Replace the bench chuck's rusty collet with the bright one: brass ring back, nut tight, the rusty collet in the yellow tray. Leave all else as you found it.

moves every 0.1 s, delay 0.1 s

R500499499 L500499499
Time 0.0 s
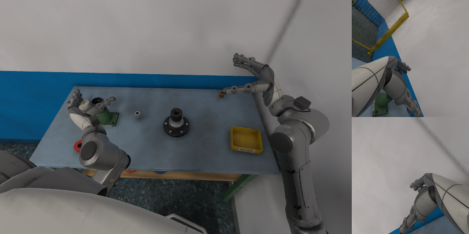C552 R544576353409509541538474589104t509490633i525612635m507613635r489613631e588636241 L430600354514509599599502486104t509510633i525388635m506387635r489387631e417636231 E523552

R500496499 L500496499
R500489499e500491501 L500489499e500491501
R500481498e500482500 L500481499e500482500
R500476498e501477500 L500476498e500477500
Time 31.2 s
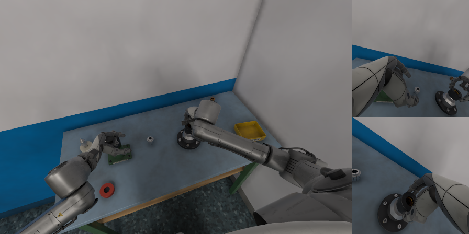C548 R520655376499600499486501599051t513516634i526584636m507583636r489544571e597622304 L451635341570559540550500413037t513486634i516412635m507453580r489457571e377620228 E480548

R500499499500513498500t501513498i499495499m499495498r500500498
R500499499500505499500t502525495i499490498m499490496r500500497
Rt502530493i499487497m499487496r500500497
R500499499t502527494i499489498m500489497r500500497
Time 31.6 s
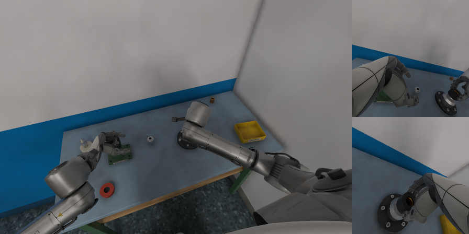C548 R519655376500600499509501600047t513518634i525581635m506581635r489544569e589627303 L452635340570559540550500413037t513486634i516412635m507453580r489457571e377620228 E480548

R500499499501499499500t502526494i499488498m500488497r500500497
R500499499501492500500t502525495m500489497r500500497
R500499500500483500500t501523495i499489498r500501497
R500499500500470500500t501521496i499490499m500490498r500501497
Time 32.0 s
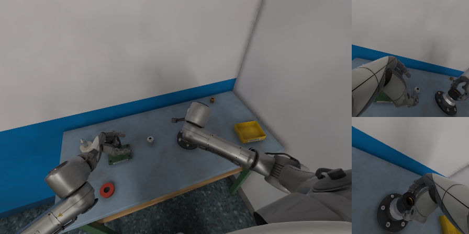C548 R520655376500600500505500600046t513519634i526581635m507581635r489544566e590626303 L452635341570559540550500413037t513486634i516412635m507453580r489457571e377620228 E480548

R500499499500459500500t501519497i499491499m500491498r500501497
R500499499500450501500t501518497i499492499m500492498r500501497
R500499499499445501500t500517497m500492498
R500500499499443501500t500516498i499493499m500493499r500501499
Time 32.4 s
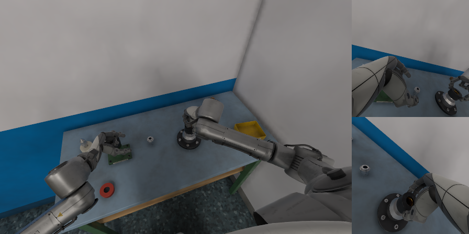C548 R519655376501600500452501588047t513518634i526581635m507581635r489545562e605615306 L451635341570559540550501413037t513486634i516412635m507453580r489457571e377620228 E480548

R500500499499443501500t500516498r500501499
R501500499499444501500t500516498
R502500500499445501500t500516497m500494498
R501499500499445500500t500515497
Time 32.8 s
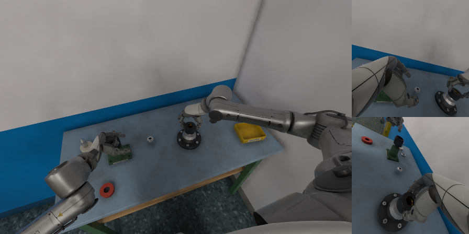C548 R519655376502600501403501525047t513518634i525581635m507581635r489546560e613590321 L451635341570559540550501413037t513486634i516412635m507453580r489457571e377620228 E480548

R501499499498444500500t500514498m500493498
R500499499498442500500t500516497i499490498m500491498
R500499499498442500500t500518497i499489498m500490498
R500499499499442499500t500518497
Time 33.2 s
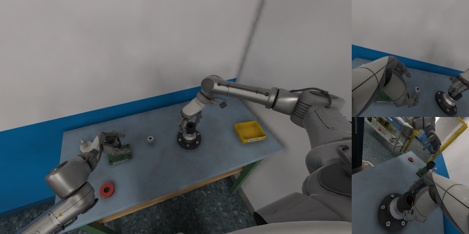C548 R519655376500600501421500439047t513519634i525582635m507582635r489546560e595584337 L452635340570559540550500413037t513486634i516412635m507453580r489457571e377620227 E480548

R500499499500442499500t499518497m500489498
R501499499500446498500t499518496
R501499499500452498500t499515498i499491499m500492498
R501499500500462498500t500506499i500497499m500497499e469488513
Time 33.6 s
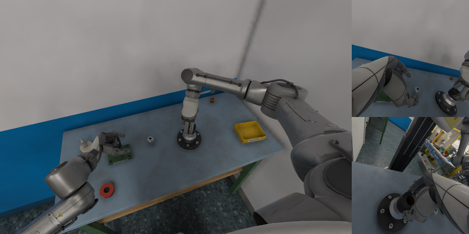C548 R519655376499600501479500402046t513519634i525582635m507581636r489546560e582583343 L452635340570559540550500413037t513486634i516412635m507453580r489457571e378620227 E480548

R501499500500474498500t500500499i500501500m500501500e478485511
R501499500500493499500t500499500
R501499499500511499500i500501500m500501500
R502499499500527499500t500499500
